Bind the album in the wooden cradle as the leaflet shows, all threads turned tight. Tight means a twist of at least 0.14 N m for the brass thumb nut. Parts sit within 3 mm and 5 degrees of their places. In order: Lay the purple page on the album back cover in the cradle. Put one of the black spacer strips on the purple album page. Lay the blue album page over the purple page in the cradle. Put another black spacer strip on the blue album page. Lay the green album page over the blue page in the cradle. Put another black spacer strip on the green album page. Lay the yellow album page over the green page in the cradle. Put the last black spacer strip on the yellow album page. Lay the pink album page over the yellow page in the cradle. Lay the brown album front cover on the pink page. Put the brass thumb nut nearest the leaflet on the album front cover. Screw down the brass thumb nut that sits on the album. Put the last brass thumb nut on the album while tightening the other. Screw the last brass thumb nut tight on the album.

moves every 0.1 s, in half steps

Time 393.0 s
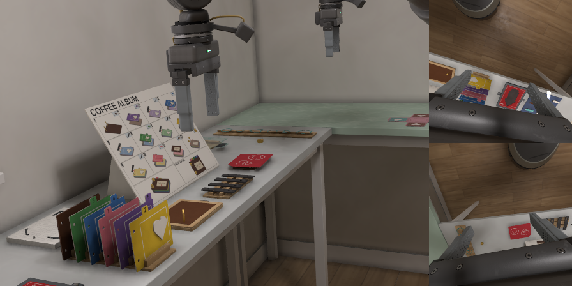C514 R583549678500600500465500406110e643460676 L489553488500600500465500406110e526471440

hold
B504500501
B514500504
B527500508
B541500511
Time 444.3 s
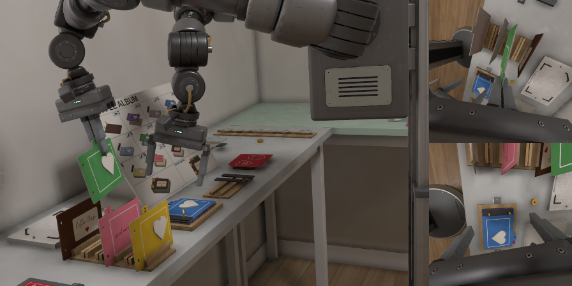C514 R468600566474597498405475519110e486503620 L435577547524597500407523528001e459489502

R513444492502470527500 L541502535497472467500e503514545
R513444492502470527500 L541500535497474469500e503514543
R513442492502472527500 L543500535499474469500e502514537
R513444492502472527500 L543500535499474469500e501520531
R514444490502472527500 L541500535497472467500e500524526
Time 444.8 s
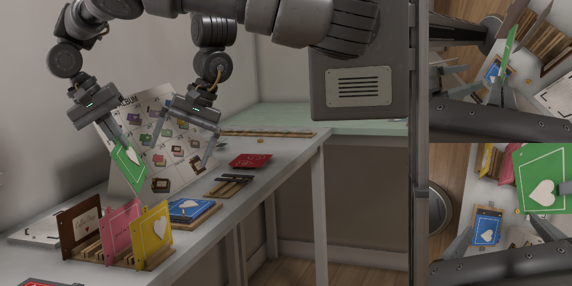C514 R471586564454588491412454496110e489492619 L445577555548587506412548507001e460493511

R514442490502470527500 L541500537497472467500e497528520
R514444490502472527500 L541500537499472469500e496528510
R510456491502476523500 L541498537499474469500e493532503
R502470490503480521500 L539498537499474469500e494536501
R491488490502486514500 L533498534499476471500e491534494
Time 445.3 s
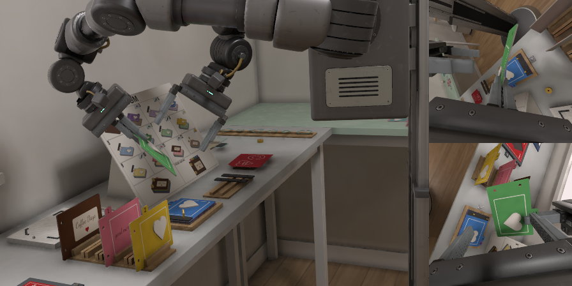C514 R473575562440578481425437478110e492483617 L455577564567572518429569487001e459501514

R487504492501490508500 L528500529498478475500e492530487
R487512494 L521498522499484482500e492522485
R490512496 L514498514500490488500
L507498507
L504500503500498498500
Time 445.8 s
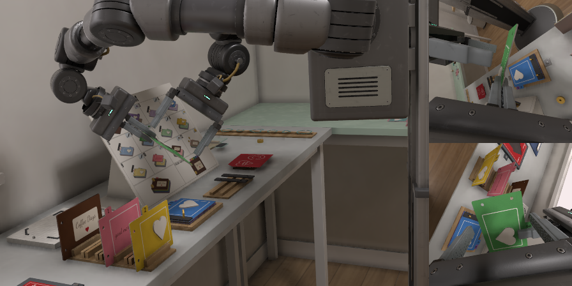C514 R471577561439577480427436475110e491486618 L458576568573564524439577480001e457506512

hold
R500500500
hold
R498502500
R496504497
R494508497
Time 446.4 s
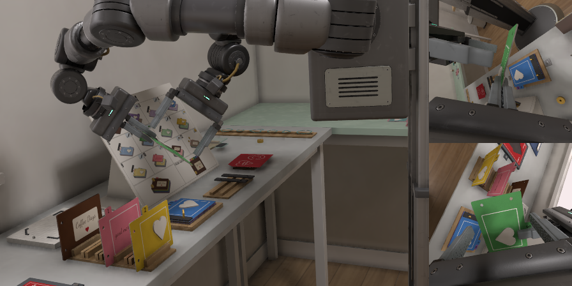C514 R470578561439577479427436475110e491486618 L458577568573564524439577480001e457506512

R490512496
R487516496500502500500
R485518495
R488518496
R492512497
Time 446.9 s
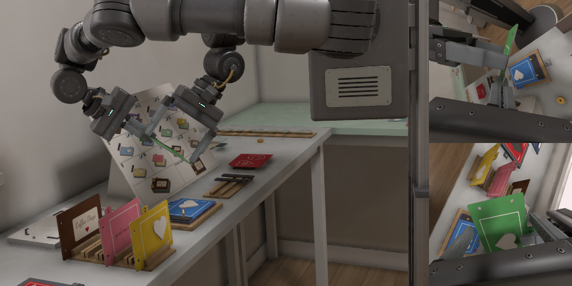C514 R467581560439577480427436476110e489490618 L458577568573564524439577480001e457506512

R496506497
R498502498
R500500500
hold
R500500500500500500486
hold
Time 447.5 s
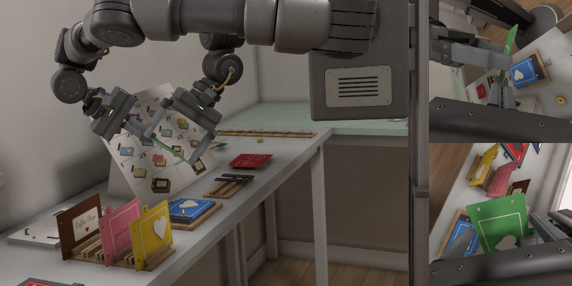C514 R467582559439577480427436476110e489491618 L458577568573564524439577480001e457506512

hold
hold
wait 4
L500500500500500500523
hold
hold
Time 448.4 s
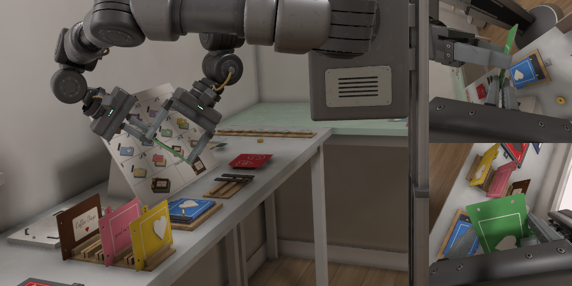C514 R467582559439577480427436476099e489492618 L458577568573564524439577480014e457506512

hold
hold
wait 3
L496494497
L491490494
R502504502498504498500 L481482491500502502500
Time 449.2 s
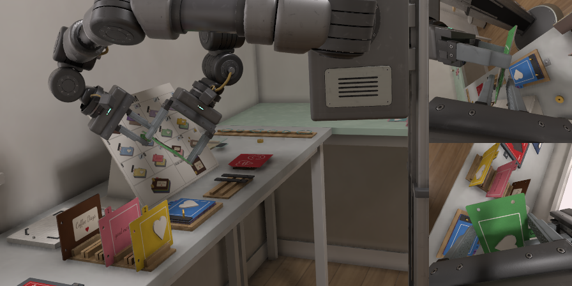C514 R467582559439577480427436476099e489492618 L457575568573564524439577480024e457505512

R501510506499506494500 L476480486499504504500
R502520512498512488500 L478482474500508510500
R501528516499518482500 L485492465502512514500
R501538520500524478500 L495504455502518523500
R502542523500528474500 L502514448502524527500
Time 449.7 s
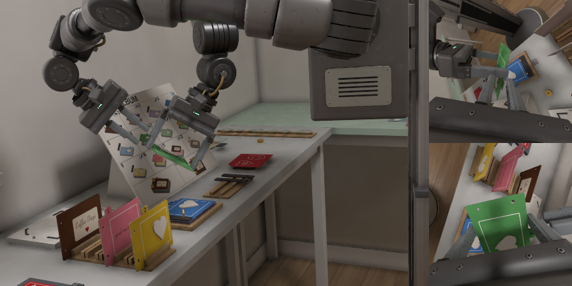C514 R467589563448584487417446488099e488495619 L454574560567572518429569487024e458498511

R502546525499530471500 L507518442501526531500
R502544525499530471500 L509520445501526531500
R504546527499530471500 L509518447501526531500
R504544525499528471500 L509518447501528531500
R504544523496528473500 L509518447503526531500
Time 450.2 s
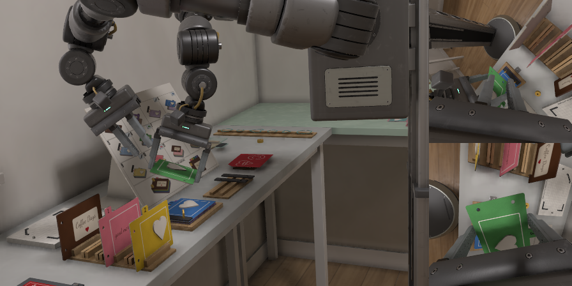C514 R468600569468595497406468511099e487502623 L455578547548587506413548506024e458492496

R504544523496530473500 L509518447503526531500
R504544523498530473500 L507518446501526529500
R504544523499528471500 L507518446501526531500e511474455
R504542523499528471500 L507518446501526531500
R503540521498526473500 L506516448501526531500
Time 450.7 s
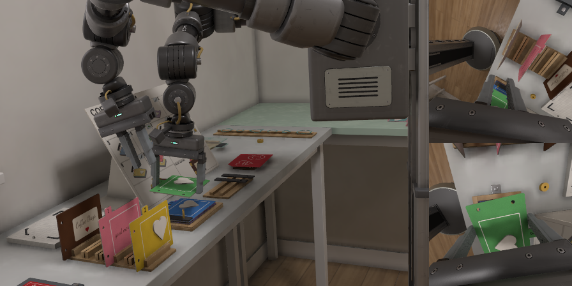C514 R469611574490600500407491535099e486512627 L457583534525597500407524527024e460487483

R503540517499522480500 L506518450501526529500
R502538512499516484500 L506520452502524527500
R503532509500510490500e498522498 L507528459502520523500
R501526504e499512494 L505536468501516518500
R500520500500502500500e499510494 L503542482500510512500
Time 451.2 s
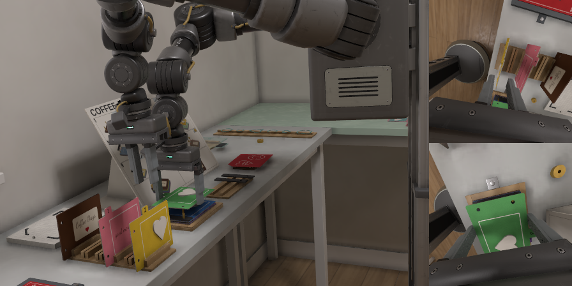C514 R469619577501600500410501544099e486519627 L458590524505600499410505543024e461487473

R500514500 L502544490499506506500
R500510500 L501538496
L500524500
R500502500 L500512502
hold
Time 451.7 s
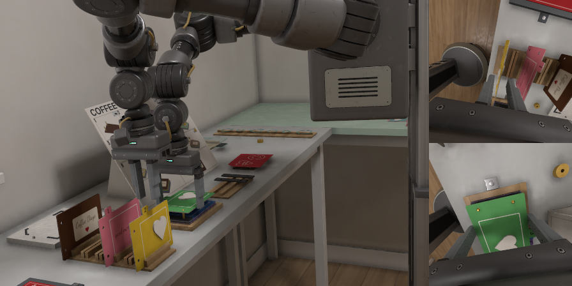C514 R469621577500600500410501545099e486520626 L458596523504600498411504545024e460492474

L502500500
hold
hold
R500502500 L500504500
R500504500 L500508500
R502508500 L500516500e493526491
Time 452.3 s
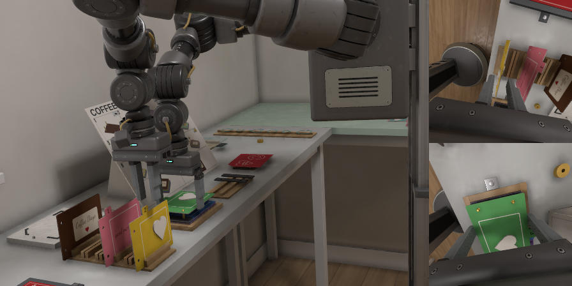C514 R469621577500600500410500544099e486521626 L458597523504600498411504545024e459493474

R502512500 L500524500e493536495
R500516500 L502532500
R500516500 L500536500
R500512500 L500534500
R500510502500500498510 L500530500
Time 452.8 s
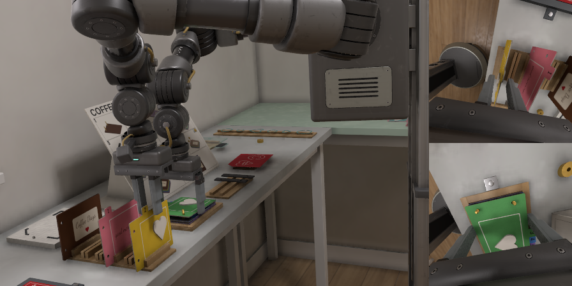C514 R469624577501600500410500544099e486523626 L459605523504600498411504545024e458500474

L500522500
L500512500
hold
L502502500
L500500500500500500476
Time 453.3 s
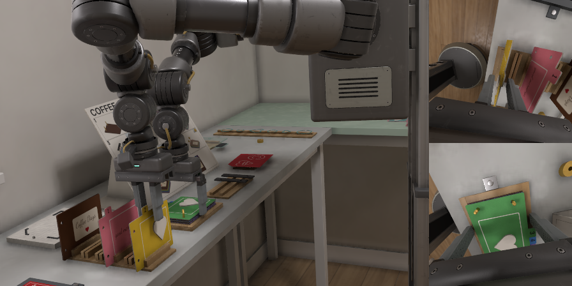C514 R469625577501600500410501544110e486523626 L459608523504600498411504545024e457503474

hold
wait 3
L502500500
hold
hold
R500492500 L502492500
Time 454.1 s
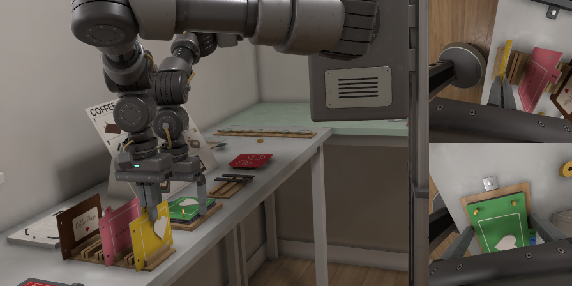C514 R469625577501600500410501545110e486523626 L458608523504600498411504545001e457503474

R502482500 L502482500
R505468507 L500462498
R511460518 L499442496
R520460538 L497416493
R533468558 L495400491e524426476
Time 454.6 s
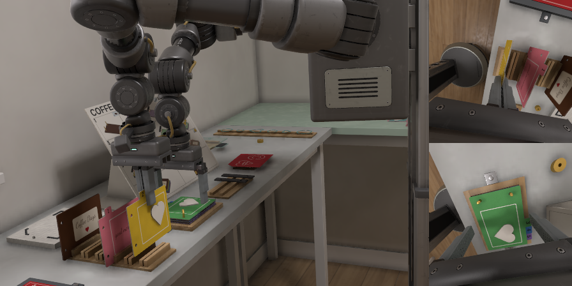C514 R471617580501600500410501544110e486518631 L458597522504600498411504545001e459496472

R544480580 L496396489e529422472
R553492596500500500500 L496406487500500500500e530430475
R556500602 L495432491
R558502605 L495454495
R556502602 L496478497
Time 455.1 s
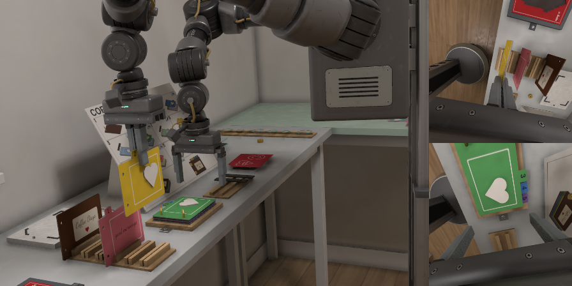C514 R483615602500600500410500545110e492515654 L457577520504600499411504545001e465481466

R558502603
R558502603500502500500e554490594
R555502600e562492595 L502500500
R550506591
R542512576
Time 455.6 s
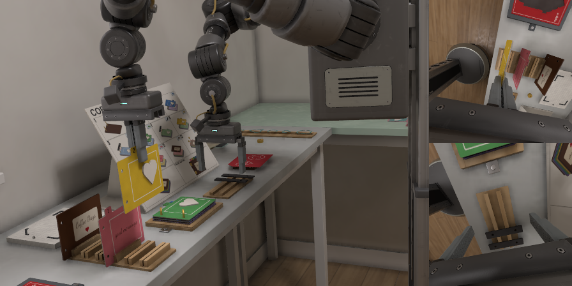C514 R497616626500600499411500545110e506514677 L457576520504600498411504545001e466481466

R530516553502500500500
R519522533
R508520515
R503516505
hold
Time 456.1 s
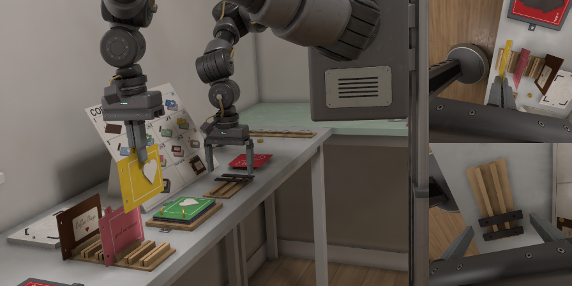C514 R501620634500600500411500545110e512518684 L457576520504600498411504545001e466481466

hold
hold
R500502500
R500506500
R500512500
R500518500500498500500
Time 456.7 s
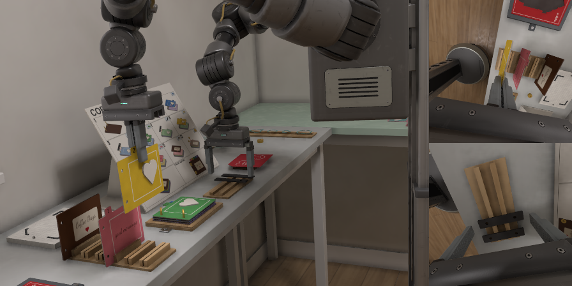C514 R501622634500600500411500545110e512519684 L457576520504600498411504545001e466481466

R500520500
R500520500500498500500
R498514500
R500510498
hold
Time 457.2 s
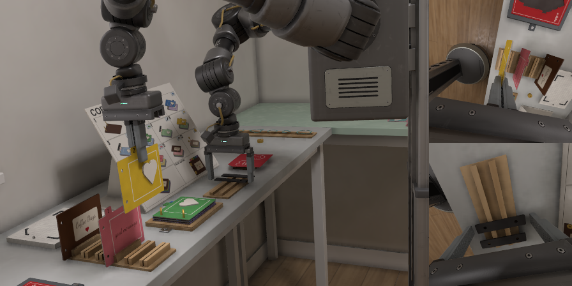C514 R501626634500600500410500544110e512522684 L457576520504600498411504545001e466481466

hold
hold
R500500502500500500482
hold
R500500500
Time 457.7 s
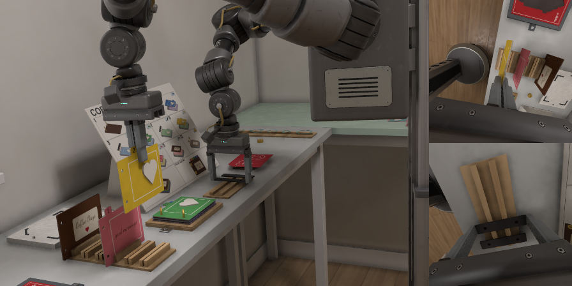C514 R501626634500600500410500544096e512522684 L457576520504600498411504545001e466481466

hold
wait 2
R500492500
R500484500
R497470493
R493462483
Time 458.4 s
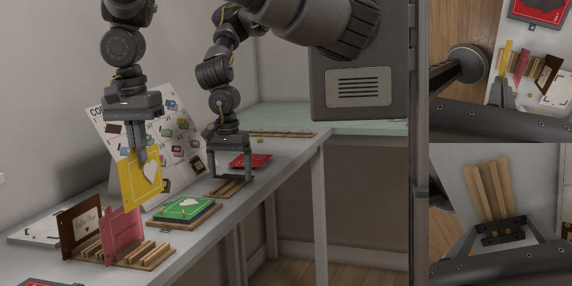C514 R501623634500600500410500544096e512520684 L457576520504600498411504545001e466481466

R480458462e469466467
R467464442e454470446
R454474420e440478421
R447484402e436486409
R442488393
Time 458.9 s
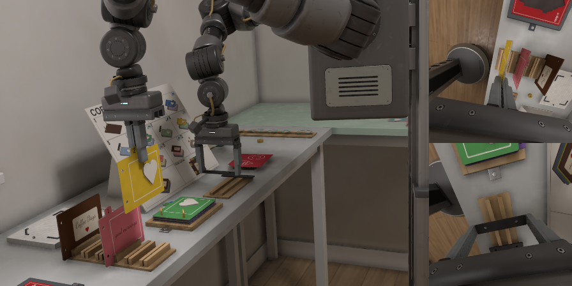C514 R492616619500600500410500544096e500514669 L457576520504600498411504545001e466481466

R440486393
R440488393
R442490393
R442490393
R443490391
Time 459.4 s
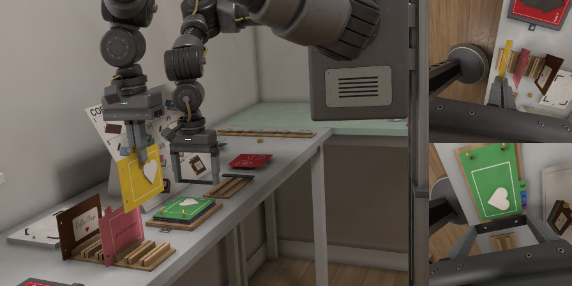C514 R478613593500600500410500544096e489514644 L457576520504600498411504545001e466481466

R444496396
R447504400
R457516418
R466524436
R480528460
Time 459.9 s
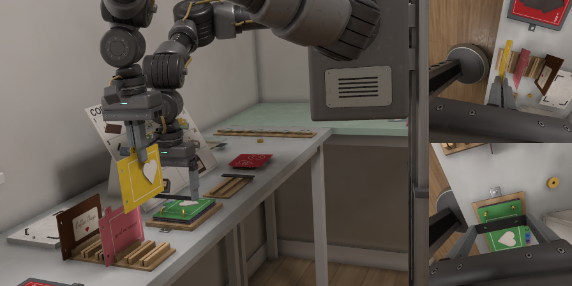C514 R466615571500600500410500544096e485517621 L457576520504600498411504545001e466481466

R489526480
R497520493
R498514500
R500510500
R500506500
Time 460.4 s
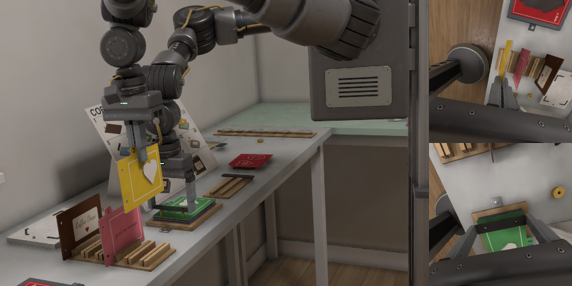C514 R465620568500600500410500544096e486521617 L457576520504600498411504545001e466481466

hold
hold
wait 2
R500502502
R500506500
R502512500
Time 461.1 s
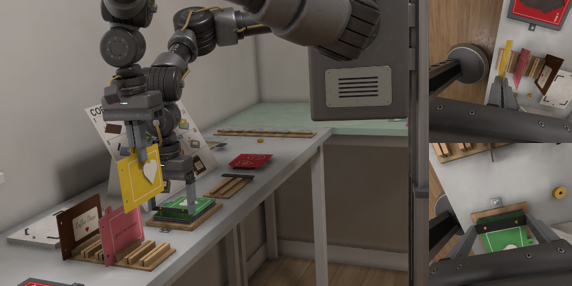C514 R465621568500600500410500544096e486522617 L457576520504600498411504545001e466481466

R502514500
R500512500500502500500
R500510500500502500514
R500506500
hold
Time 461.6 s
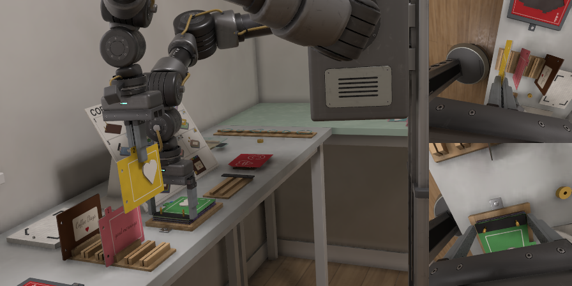C514 R465623568500600500411500545107e486524616 L457576520504600498411504545001e466481466

hold
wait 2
R500490500
R500480500
R502462500499496504500
R504450499501492508500e498454510 Le500500502
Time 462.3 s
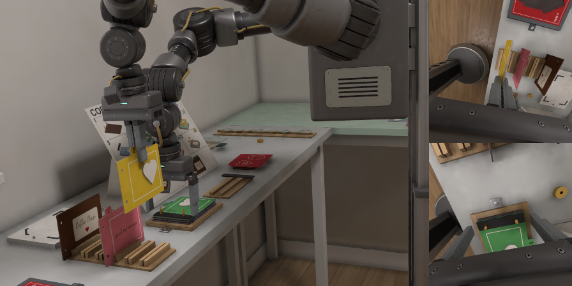C514 R465620568499600500410499544110e485521617 L457576520504600498411504545001e466481466

R507438497502484514500e498442512
R509434495501478518500e502436512
R511434494502474525500 L501500506500496498500
R513438494501470529500 L502502514499494494500
R513438492501468529500 L502498527500488486500
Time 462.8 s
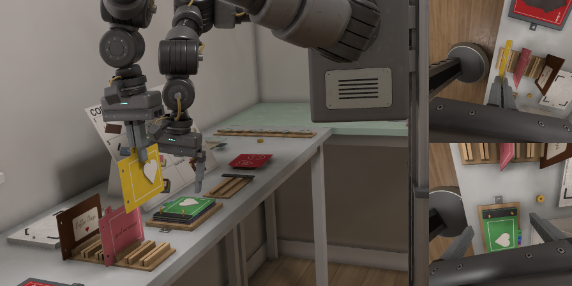C514 R467604567482598500405483527110e486507620 L457576521505600498410506543001e465481467

R515440494501468529500 L502502539499484480500
R513438492503470529500 L502502551498478473500
R513438492503470529500 L503502557497474471500
R514438490501468529500 L504502561497472469500
R516438490501468531500 L504502561499472469500
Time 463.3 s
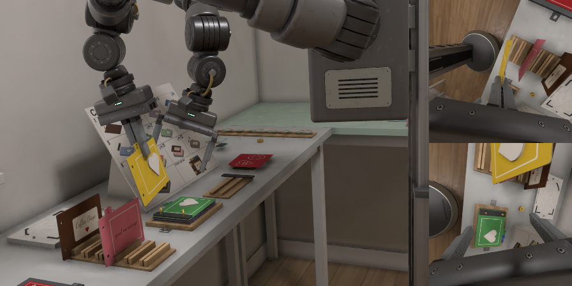C514 R470589565459591493409459501110e489494619 L458577533527596500407526526001e461486479

R516438490501468531500 L504502561499474469500
R516440490503470529500 L504500561499472469500
R510448489502472527500 L504500561497472467500
R504462488502476523500 L502500563497472469500e490528559
R496482489501482516500 L500500565499474469500
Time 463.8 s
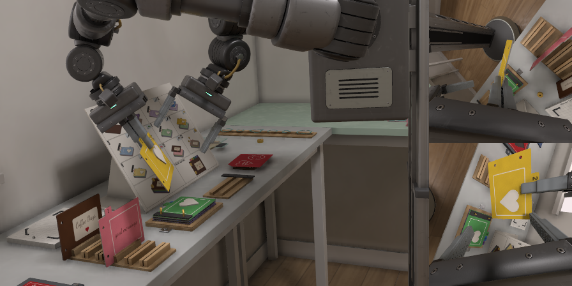C514 R473576562442579482423439480110e492484618 L458577548551586507414551504001e458494493

R489498492500490510500 L500500563499474469500
R487510494 L502500563499472467500
R488512496500498502500 L500498563497472469500
R494508497 L501498557499476471500
L502498551498480475500
